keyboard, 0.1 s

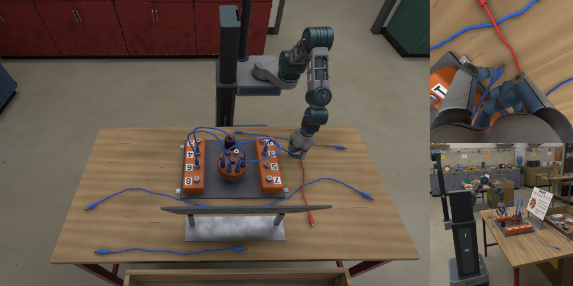R 382 938 686, -5 100 5, 18 6 -98, 23, tips 0 -27 157, -15 0 130, 0 16 157, 23 0 97. Base. Camera 990, 0 78 62, 100 0 0

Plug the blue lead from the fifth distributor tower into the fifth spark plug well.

> a2 f6 w1 x1
